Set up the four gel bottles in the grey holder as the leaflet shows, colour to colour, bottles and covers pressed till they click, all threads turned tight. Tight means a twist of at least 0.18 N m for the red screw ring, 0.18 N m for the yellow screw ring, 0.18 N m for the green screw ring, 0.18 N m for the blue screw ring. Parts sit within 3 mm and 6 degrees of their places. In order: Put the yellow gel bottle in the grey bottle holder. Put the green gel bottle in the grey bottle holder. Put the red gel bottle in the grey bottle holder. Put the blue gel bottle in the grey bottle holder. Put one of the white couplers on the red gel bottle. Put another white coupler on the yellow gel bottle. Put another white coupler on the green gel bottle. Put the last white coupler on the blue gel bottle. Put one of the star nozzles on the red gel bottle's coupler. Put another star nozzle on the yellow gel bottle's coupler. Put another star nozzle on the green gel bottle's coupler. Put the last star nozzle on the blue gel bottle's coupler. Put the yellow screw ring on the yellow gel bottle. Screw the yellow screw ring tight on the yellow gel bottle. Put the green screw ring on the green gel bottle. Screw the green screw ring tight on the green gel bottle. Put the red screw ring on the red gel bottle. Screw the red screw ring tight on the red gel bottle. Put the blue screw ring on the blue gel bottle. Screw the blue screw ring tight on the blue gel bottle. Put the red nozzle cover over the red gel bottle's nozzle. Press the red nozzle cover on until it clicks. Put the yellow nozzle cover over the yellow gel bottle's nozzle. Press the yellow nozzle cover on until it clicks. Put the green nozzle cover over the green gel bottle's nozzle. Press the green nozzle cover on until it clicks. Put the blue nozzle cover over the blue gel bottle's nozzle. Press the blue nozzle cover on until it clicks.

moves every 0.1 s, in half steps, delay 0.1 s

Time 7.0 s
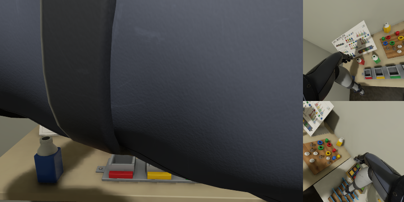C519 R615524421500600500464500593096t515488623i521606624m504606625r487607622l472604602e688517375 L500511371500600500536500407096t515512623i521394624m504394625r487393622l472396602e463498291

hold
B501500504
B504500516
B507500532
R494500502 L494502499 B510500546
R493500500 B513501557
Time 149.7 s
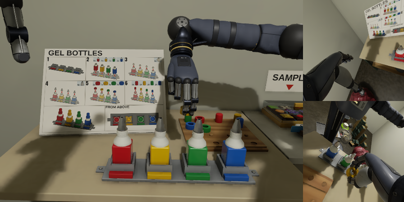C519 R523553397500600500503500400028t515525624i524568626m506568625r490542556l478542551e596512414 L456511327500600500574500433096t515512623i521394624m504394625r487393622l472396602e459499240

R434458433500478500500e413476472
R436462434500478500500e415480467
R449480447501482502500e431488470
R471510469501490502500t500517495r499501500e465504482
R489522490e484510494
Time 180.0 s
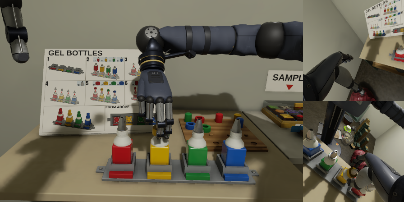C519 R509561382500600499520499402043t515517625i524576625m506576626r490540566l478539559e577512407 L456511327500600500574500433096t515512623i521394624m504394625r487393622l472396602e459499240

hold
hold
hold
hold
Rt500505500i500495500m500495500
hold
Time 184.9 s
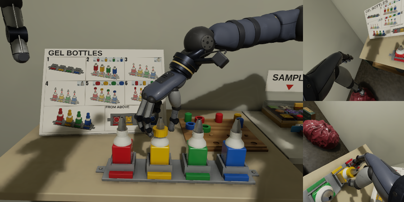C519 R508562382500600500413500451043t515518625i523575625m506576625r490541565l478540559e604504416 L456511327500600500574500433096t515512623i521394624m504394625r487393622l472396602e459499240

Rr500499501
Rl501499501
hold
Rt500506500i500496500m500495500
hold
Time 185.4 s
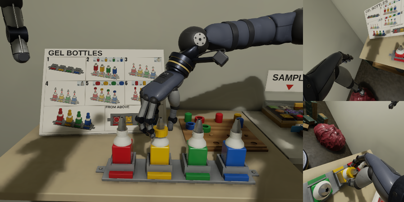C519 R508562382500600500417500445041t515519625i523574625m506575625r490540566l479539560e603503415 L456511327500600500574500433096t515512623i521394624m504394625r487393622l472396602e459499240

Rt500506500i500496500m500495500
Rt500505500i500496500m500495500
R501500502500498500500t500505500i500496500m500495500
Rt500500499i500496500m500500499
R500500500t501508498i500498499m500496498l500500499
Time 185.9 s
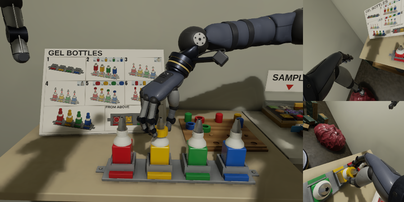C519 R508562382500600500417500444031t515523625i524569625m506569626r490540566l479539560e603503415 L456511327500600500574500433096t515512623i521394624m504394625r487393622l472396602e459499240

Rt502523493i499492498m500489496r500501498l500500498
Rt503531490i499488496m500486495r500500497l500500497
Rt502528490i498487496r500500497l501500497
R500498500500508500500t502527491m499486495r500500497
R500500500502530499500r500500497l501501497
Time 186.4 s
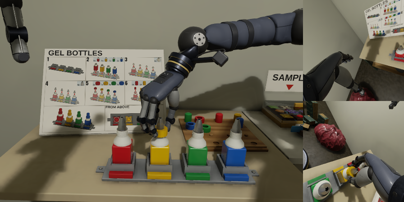C519 R508562382500600500416500446027t515526624i524569625m506569625r490540562l479539556e604503415 L456511327500600500574500433096t515512623i521394624m504394625r487393622l472396602e459499240

R500500500502552499500r500500497
R500498500500562500500
R499498498500566500500t504528490r500500497l500500498e501478497
R498500501500570500500e492496498
R498500501500572500500
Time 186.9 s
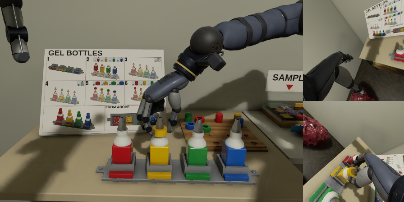C519 R508562382501600500400501499027t512526624i523568625m506569625r491540558l479540553e604497415 L456511327500600500574500433096t515512623i521394624m504394625r487393622l472396602e459499240

R499498503500576500500t507529489i498486496m500484494r499501499l500501499
R499500503501578502500t509533487i498485496m500482493r499501499
R499500503501570502500t512536485i498484495m499480492l500501499
R501500502500556500500t515537484i497484495m499479491r500501499l500501499
R501500502500534500500t518537484m498479491e474494493
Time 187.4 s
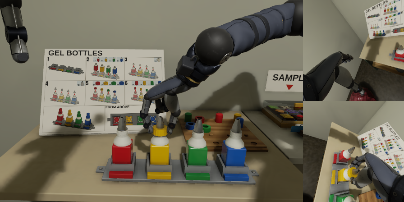C519 R508562382500600500418500557025t504528623i525565624m507569625r490541557l478541551e595498413 L456511327500600500574500433096t515512623i521394624m504394625r487393622l472396602e459499240

Rt521537484r500502499
hold
Rt523537484
Rt518529490i497488497m499484494
R501498502t504510498i499495499m500495499
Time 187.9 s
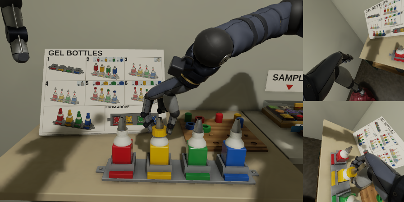C519 R508562382500600500421499561024t508528623i525568625m505567625r490543556l478542551e593497412 L456511327500600500574500433096t515512623i521394624m504394625r487393622l472396602e459499240

Rt496499500i500499500m501503501
Rt496498499i500500499m501505500
Rt498497499i499502499m501505500
Rt499497499i500504499m500505500
Rt505490500i499510500m500508500r500498503l500500503
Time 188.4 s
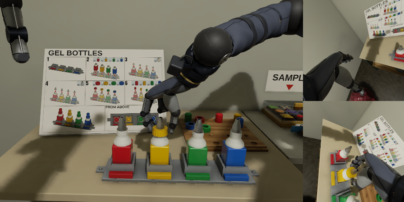C519 R508562382500600500422500562032t504524623i525569624m507572625r490543556l478542551e593497412 L456511327500600500574500433096t515512623i521394624m504394625r487393622l472396602e459499240

Rt508492501i499507501m500504500r500498506l500499503
Rt508495501r500500505l501498506
Rt505499501r500500503
Rt503501501r500500502l500500503
Rr500500502l500500502
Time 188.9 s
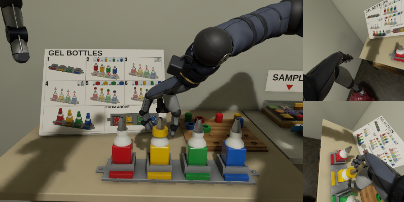C519 R508562382500600500422500562045t514517624i524577625m507577625r490541563l478540558e593497412 L456511327500600500574500433096t515512623i521394624m504394625r487393622l472396602e459499240

Rr500500502
Rt501500500r500500502
Rl500499501
R503498501r500499501
R508480509500494500500r500499501
R516464521500486500500
R527476535500474500500
R536498546500466500500
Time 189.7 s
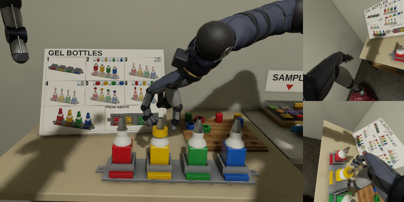C519 R511557385500600500417500556045t515517624i524577625m507577625r490540566l478539559e602495414 L456511327500600500574500433096t515512623i521394624m504394625r487393622l472396602e459499240

R541510552499464498500e589510512
R541512552500462500500e584508505
R539510553500462500500
R541512552500462500500
R541514552500462500500
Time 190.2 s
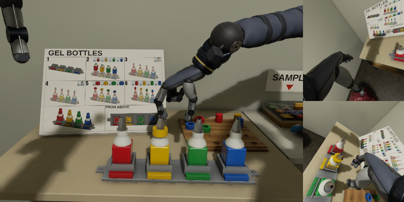C519 R521560399500600500403500524045t515517624i524577625m507577625r490540566l478539559e624499416 L456511327500600500574500433096t515512623i521394624m504394625r487393622l472396602e459499240

R541514552500464500500
R540512551500462500500
R540510551500462500500
R540512551500462500500
R540512551500462500500
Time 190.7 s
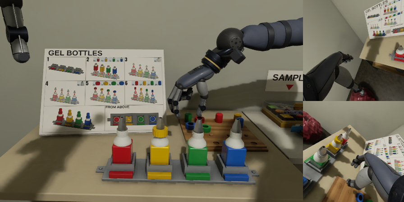C519 R532563413500600500401500490045t515517624i524577625m507577625r490540566l478539559e635504414 L456511327500600500574500433096t515512623i521394624m504394625r487393622l472396602e459499240

R540514551500462500500
R540512551500460500500e504512500
R541512552500460500500e494508502
R538512552502462499500
R538514552502462499500
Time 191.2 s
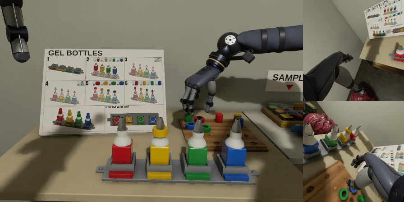C519 R542566426500600499409500458045t515517624i524577625m507577625r490540566l478539559e637507414 L456511327500600500574500433096t515512623i521394624m504394625r487393622l472396602e459499240

R538516549500464500500
R531528537500472500500
R518536524500482500500
R508528512502490499500
hold
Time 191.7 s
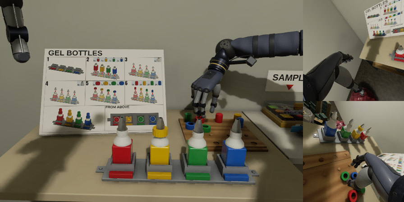C519 R551574437500600499425500434045t515517624i524577625m507577625r490540566l478539559e632512415 L456511327500600500574500433096t515512623i521394624m504394625r487393622l472396602e459499240

hold
hold
R502500499
hold
hold
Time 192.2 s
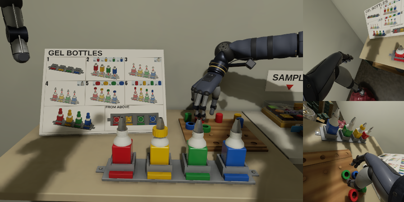C519 R551574437500600500425500434045t515517624i524577625m507577625r490540566l478539559e632512415 L456511327500600500574500433096t515512623i521394624m504394625r487393622l472396602e459499240

R500500500
R500504500
R501520502
R501536502
R500542500e491510501
R500540500e489506502
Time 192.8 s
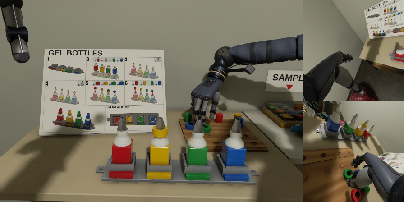C519 R551581438501600500425500434045t515517624i524577625m507577625r490540566l478539559e631514415 L456511327500600500574500433096t515512623i521394624m504394625r487393622l472396602e459499240

R500530500
R500520500
R500510500
hold
hold
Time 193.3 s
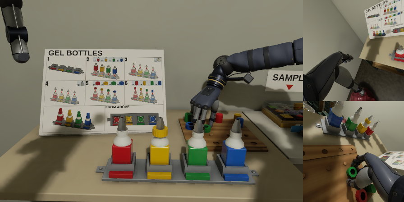C519 R551586438500600500425500434045t515517624i524577625m507577625r490540566l478539559e630516415 L456511327500600500574500433096t515512623i521394624m504394625r487393622l472396602e459499240

R500498500
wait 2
Rt500505500i500495500m500495500
hold
Rt500505500i500495500m500495500
Rt500504500i500495500m500495500
Rt500504500i500495500m500495500
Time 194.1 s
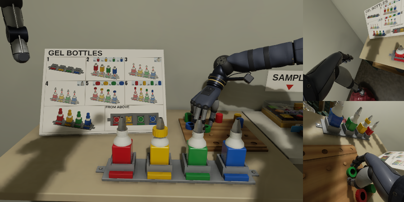C519 R551586438500600500425500434035t515522624i524571625m507571625r490540566l478539559e630515415 L456511327500600500574500433096t515512623i521394624m504394625r487393622l472396602e459499240

Rt500504500i500495500m500495500
Rt500503500i500499500m500499500
Rt501510498i499497499m500497498r500500499l501501499
Rt501516496i499494498m499494497r500500497l501501497
Rt502518495i499492498m499492497
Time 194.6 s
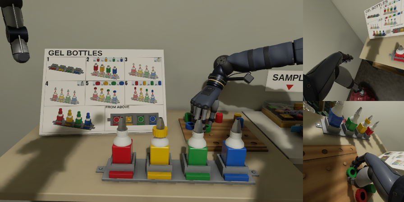C519 R551586438500600500425500434029t515524624i524569625m506568625r490540564l479539558e630515415 L456511327500600500574500433096t515512623i521394624m504394625r487393622l472396602e459499240

Ri499491498m500491497r500500497l501500497
Rt501516496r500500497
Rl500500498
Rr500500497l500500498
hold
R499490498r500501497l500501498
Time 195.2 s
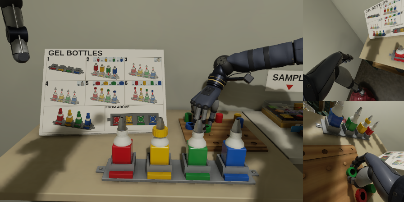C519 R551586438500600500425500434028t515525624i524568625m507568625r490540560l479540554e630515415 L456511327500600500574500433096t515512623i521394624m504394625r487393622l472396602e459499240

R498474497500498500500
R494462483500490500500
R488460463500476500500r499501499l500501498
R481462448500468500500
R479464445500466500500
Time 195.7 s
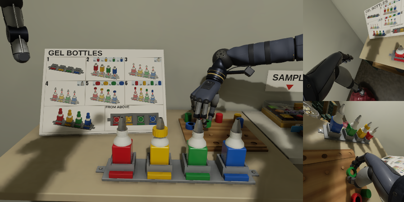C519 R550579434500600500431500427028t515525624i524568625m507568625r490541557l479541552e630513415 L456511327500600500574500433096t515512623i521394624m504394625r487393622l472396602e459499240

R480464444498466501500r500501499
R479462442498464501500e474484505
R480462444500464500500e472482504
R479462445500466500500e466482503
R479462445499466498500
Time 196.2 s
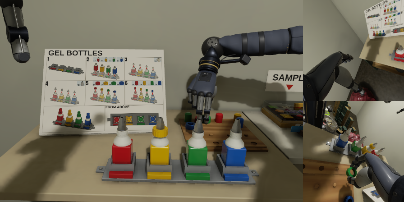C519 R544567417500600500462500408028t515525624i524568625m507568625r490542556l478541551e622509416 L456511327500600500574500433096t515512623i521394624m504394625r487393622l472396602e459499240

R480462444499466498500
R480462444500466500500
R480462444498466501500
R480464444498466501500
R478462443500464500500e455478496
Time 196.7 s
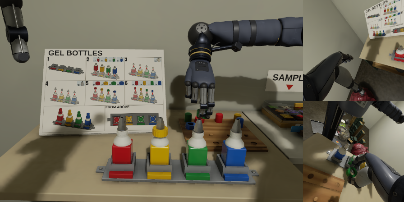C519 R538557401500600500493500400028t515525624i524568625m507568625r490542556l478541551e612505416 L456511327500600500574500433096t515512623i521394624m504394625r487393622l472396602e459499240

R479462445500464500500
R480462444499466498500
R480466444499466498500
R479468445500466500500t500516496m499491498r500501500
R484484456500474500500
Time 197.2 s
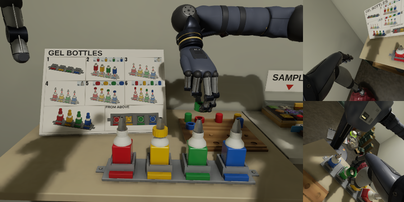C519 R533548388500600500523500403028t515525624i524568625m507568625r490542556l478541551e601501415 L456511327500600500574500433096t515512623i521394624m504394625r487393622l472396602e459499240

R493510474500486500500e478500495
R498520489498494501500e492502498
R499512498
hold
hold
